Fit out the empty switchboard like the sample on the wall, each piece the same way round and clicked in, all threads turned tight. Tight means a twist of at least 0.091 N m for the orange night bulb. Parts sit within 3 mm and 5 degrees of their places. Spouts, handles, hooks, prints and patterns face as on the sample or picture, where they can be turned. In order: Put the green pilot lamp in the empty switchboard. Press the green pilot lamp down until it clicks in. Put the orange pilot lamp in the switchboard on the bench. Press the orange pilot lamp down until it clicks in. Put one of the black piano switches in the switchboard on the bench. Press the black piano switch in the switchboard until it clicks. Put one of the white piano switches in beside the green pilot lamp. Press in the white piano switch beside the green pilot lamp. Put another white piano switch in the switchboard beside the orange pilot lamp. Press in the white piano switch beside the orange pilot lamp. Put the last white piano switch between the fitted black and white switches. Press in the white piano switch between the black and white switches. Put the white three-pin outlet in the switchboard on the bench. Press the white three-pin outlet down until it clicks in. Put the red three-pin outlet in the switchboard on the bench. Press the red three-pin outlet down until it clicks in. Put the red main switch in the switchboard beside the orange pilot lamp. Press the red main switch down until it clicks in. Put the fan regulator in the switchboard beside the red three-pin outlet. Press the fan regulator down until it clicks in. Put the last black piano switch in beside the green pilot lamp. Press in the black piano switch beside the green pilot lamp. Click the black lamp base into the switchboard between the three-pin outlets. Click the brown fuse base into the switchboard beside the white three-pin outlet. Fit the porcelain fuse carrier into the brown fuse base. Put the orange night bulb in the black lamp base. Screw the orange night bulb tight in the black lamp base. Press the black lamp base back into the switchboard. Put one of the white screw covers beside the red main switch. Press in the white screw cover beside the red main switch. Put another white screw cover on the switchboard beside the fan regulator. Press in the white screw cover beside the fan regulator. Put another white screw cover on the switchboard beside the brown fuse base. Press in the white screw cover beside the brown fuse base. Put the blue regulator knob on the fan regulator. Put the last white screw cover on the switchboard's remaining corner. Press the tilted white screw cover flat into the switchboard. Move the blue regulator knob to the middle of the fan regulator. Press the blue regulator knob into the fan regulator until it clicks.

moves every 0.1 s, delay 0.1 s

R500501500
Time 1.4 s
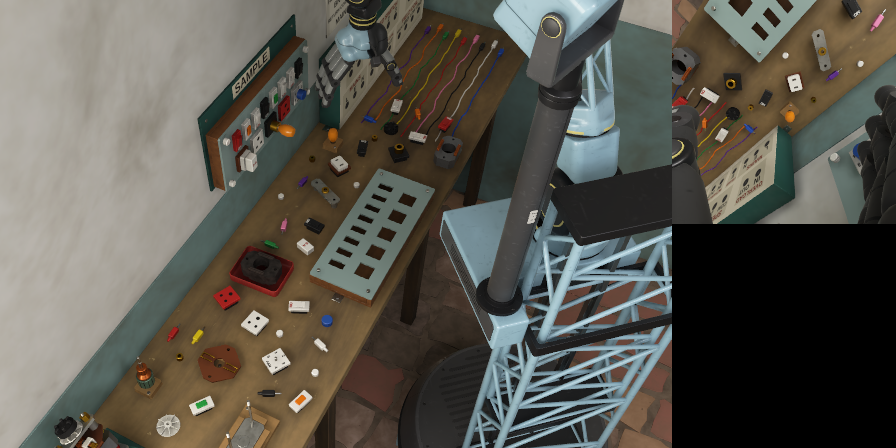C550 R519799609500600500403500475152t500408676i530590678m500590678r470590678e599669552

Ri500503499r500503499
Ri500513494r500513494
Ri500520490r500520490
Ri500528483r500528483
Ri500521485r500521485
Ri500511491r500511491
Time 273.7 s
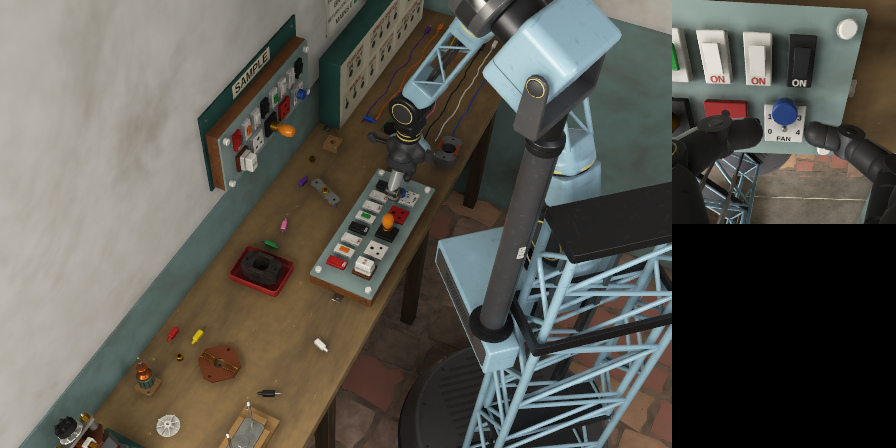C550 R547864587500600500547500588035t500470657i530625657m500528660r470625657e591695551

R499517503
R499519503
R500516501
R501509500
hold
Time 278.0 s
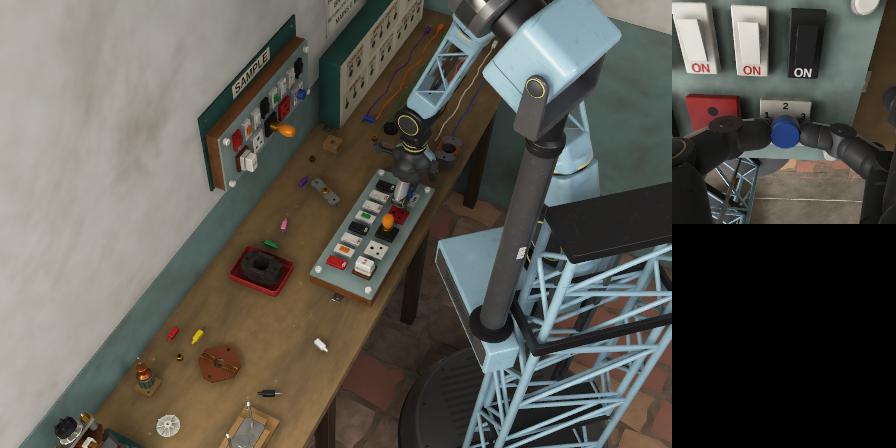C550 R551871585500600500547500588019t500478656i530595676m500521659r470595676e588697554

Rt500503499m500494498
Rt500500499m500499500
Rt500499500m500501500
hold
Rt500499500m500500499
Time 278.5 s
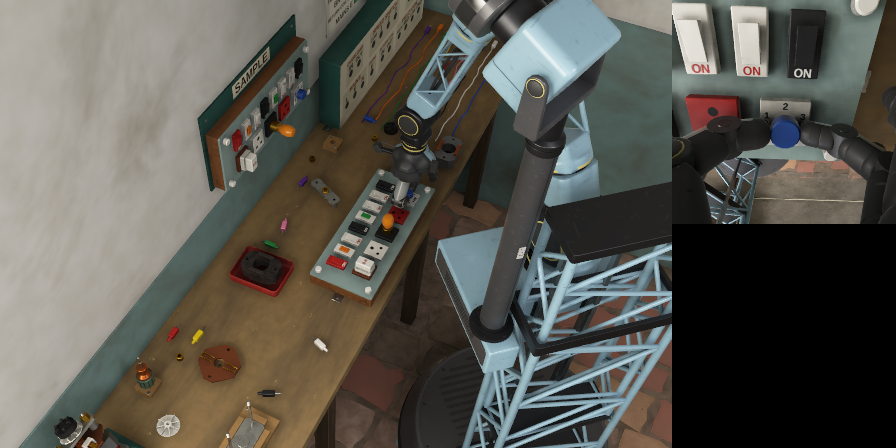C550 R551871585500600500547500588023t500477657i530595676m500523660r470595676e588697554

Rt500499500m500500499
Rt500498500m500501500
Rm500501500
R501496500
R501488501e514492492
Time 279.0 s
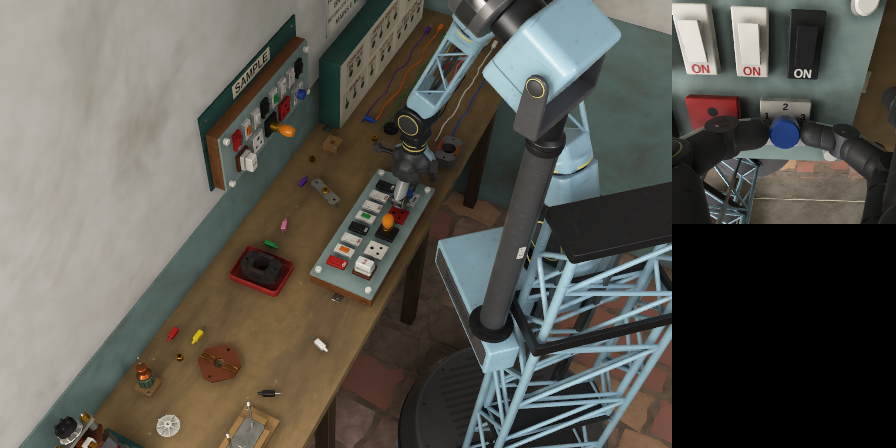C550 R551870585500600500547500588026t500475656i530595676m500524660r470595676e588697554

R501486501i500512494r500512494e514492491
R501493501t500499501i500520489r500520489e508496494
R500500500500500499500i500520488r500520488e503499498
Rt500499501i500516489r500516489e501500499
Rt500499501i500511491r500511491
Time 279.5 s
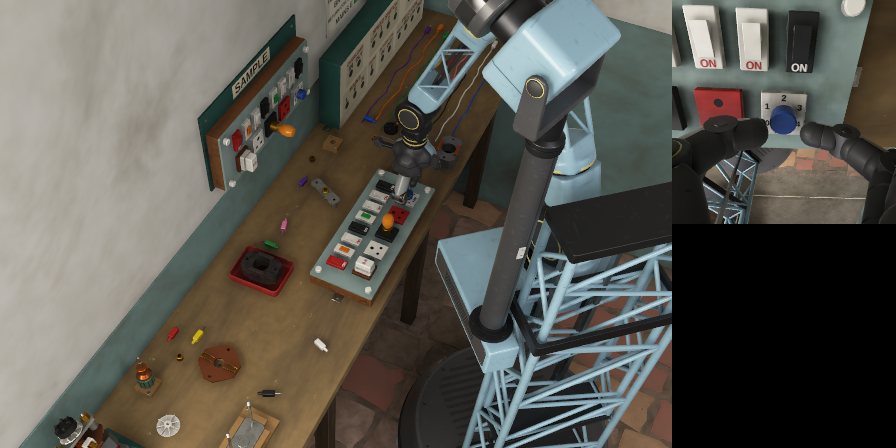C550 R551867585501600500547500588027t500474657i530617663m500524660r470617664e592695552

Rt500503501i500508493m500497501r500508493
Rt500505500m500495500
Rt500505500m500495500
Rt500504500m500495500
Rt500503500i500503497m500495500
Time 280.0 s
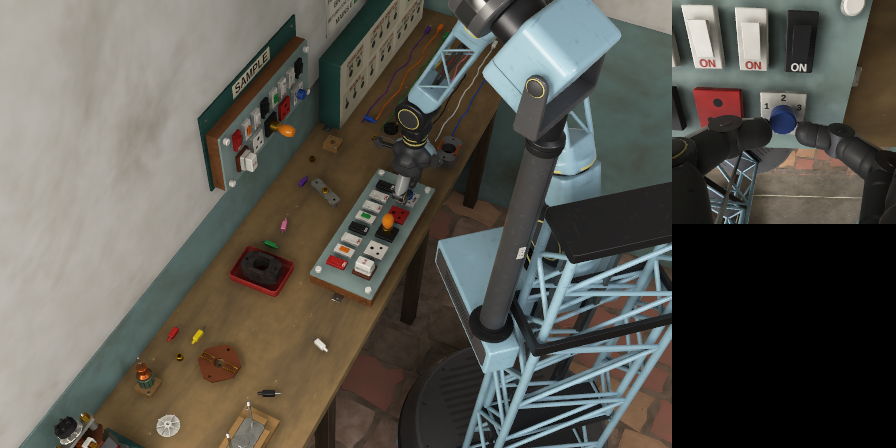C550 R551867585501600500547500588017t500479658i530622660m500519660r470621660e592695552

Rt500503500m500495500
R501502500t500503500m500495500
Rt500504500m500495500
R500502500t500504500m500495500
R500502500t500504500m500495500
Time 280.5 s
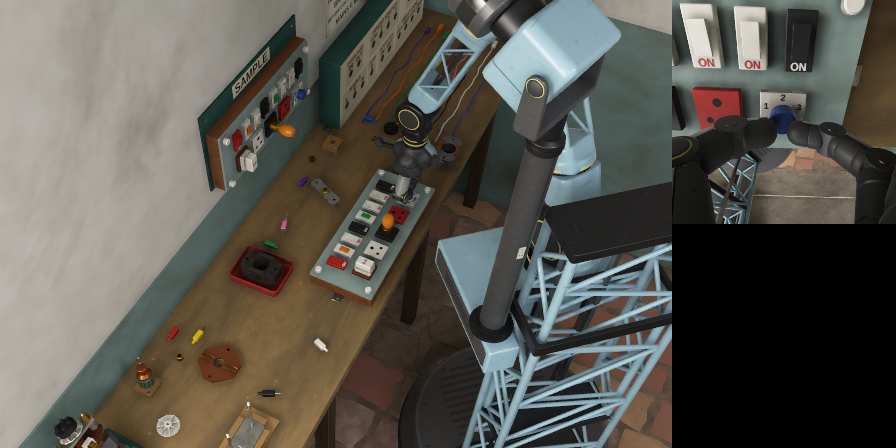C550 R551867585501600500547500588005t500483658i530621660m500511660r470621660e591695552

R500505500t500505500m500495500
R500511500t500505500
R500516500t500504500
R501521500t500503501
R502523500
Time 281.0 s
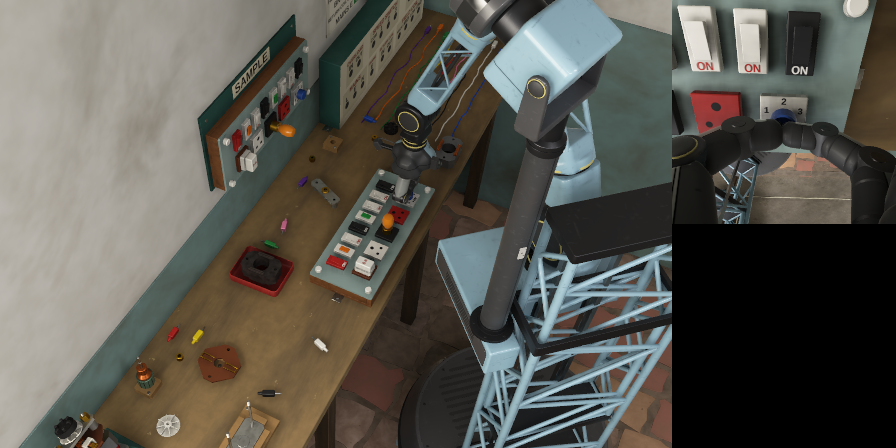C550 R551869585500600500547500588000t500488655i530621661m500507656r470621660e590696554

R502522501499500500500t500501503
Rm500500505
Rt500500504m500500505
hold
R501512501t500492505i500505496m500512506r500505496
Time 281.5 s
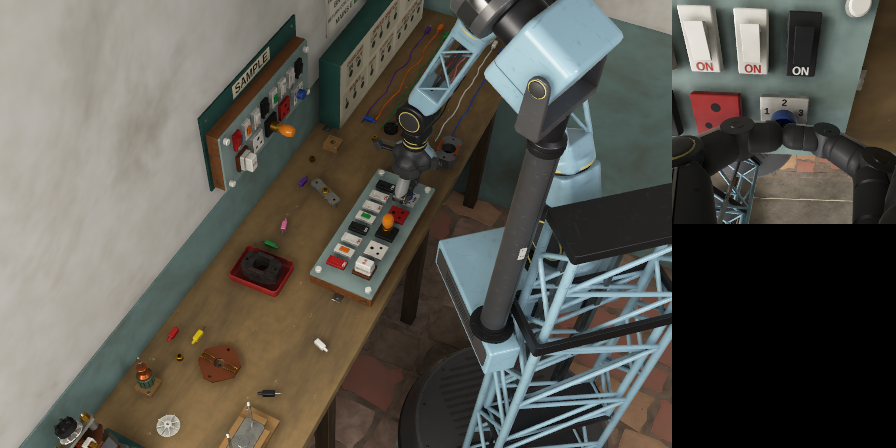C550 R551869585499600500547500588000t500487653i530621661m500507655r470621660e590697554

R501498500t500487506m500518507
R502485500t500481506m500525507r500503497
R503477499t500482504i500501499m500520504
R504469498t500493500m500506499
R508461496t500500499m500498499
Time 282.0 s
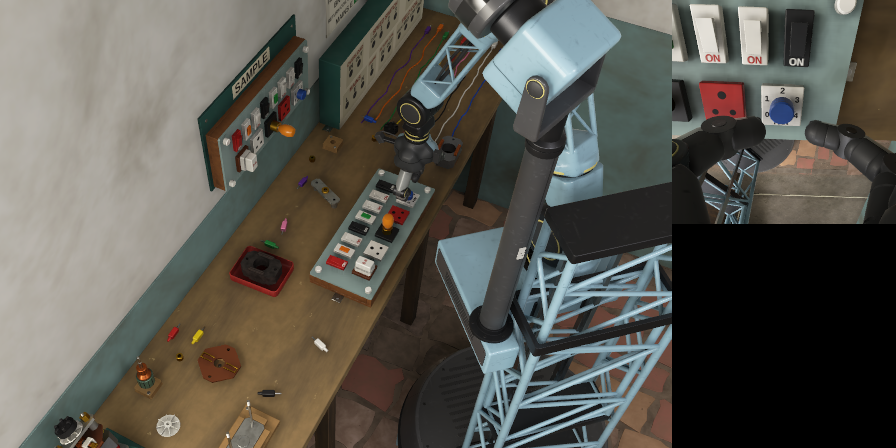C550 R552859585500600500548500588038t500469659i530625657m500531662r470625657e597692546

R514454493m500495499
R517451491
R516457492t500501500m500498499
R511468495
R506481497
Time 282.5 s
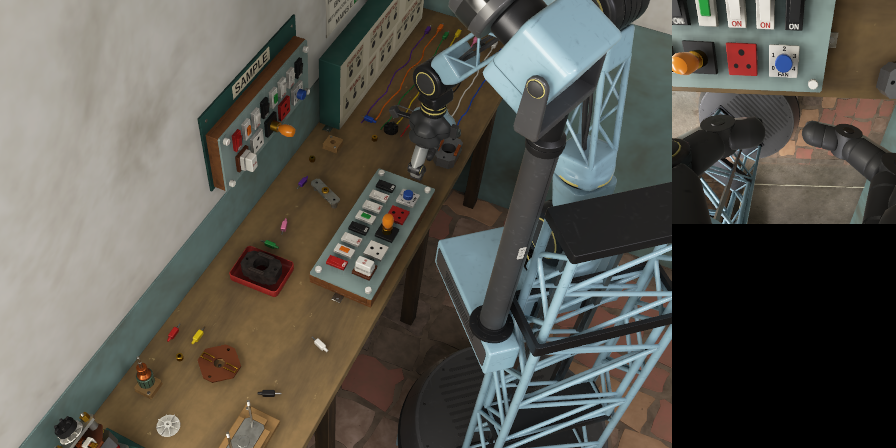C550 R559836581499600500547500588031t500472658i530625657m500526660r470625657e612683521

hold
R500500500
hold
hold
hold
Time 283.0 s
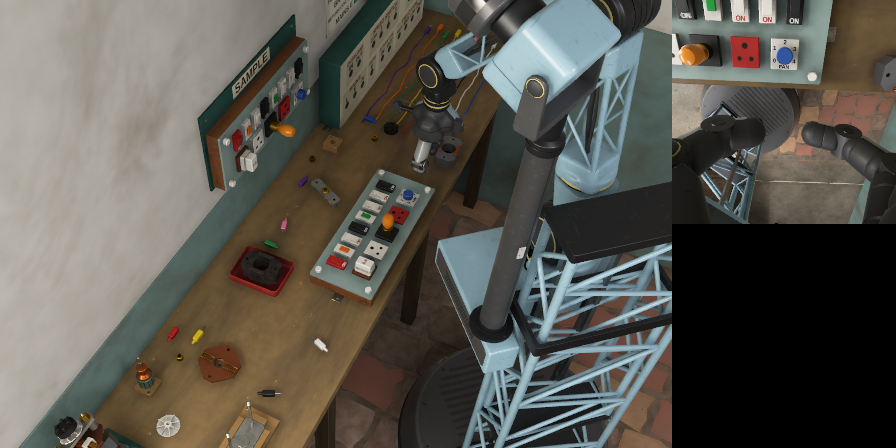C550 R560833581500600500547500588030t500472658i530625657m500525660r470625657e613683519

hold
hold
hold
hold
hold
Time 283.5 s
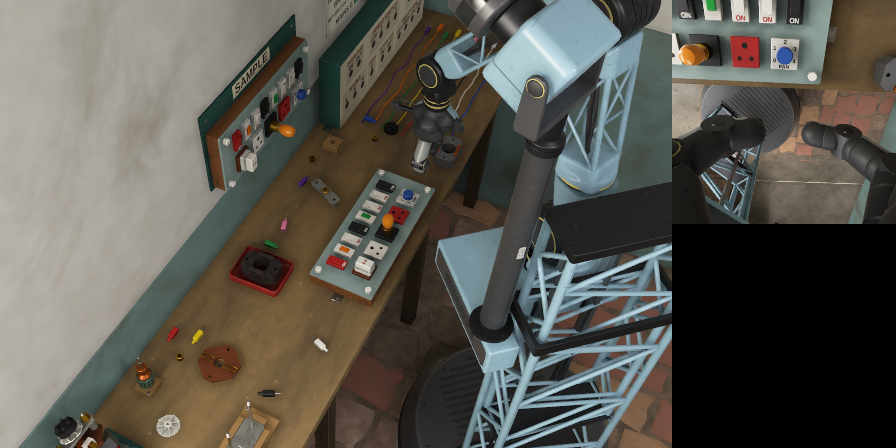C550 R560834581500600500547500588030t500472658i530625657m500525660r470625657e613683519

hold
hold
hold
hold
hold
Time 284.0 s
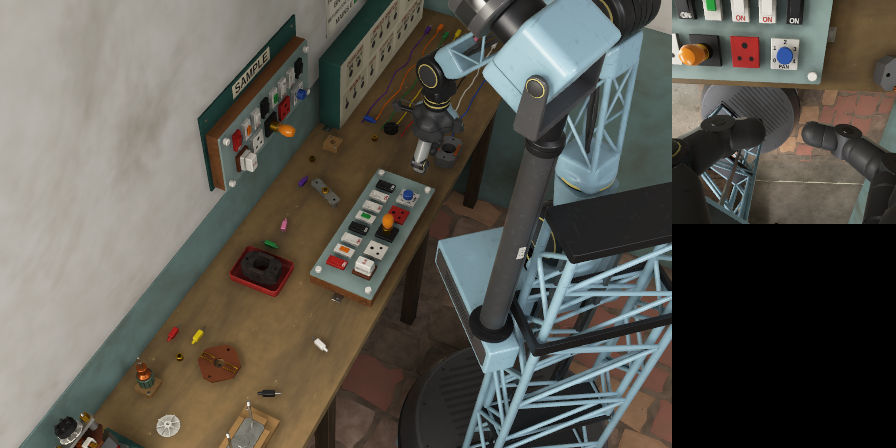C550 R560834581500600500547500588030t500472658i530625657m500525660r470625657e613683519

done
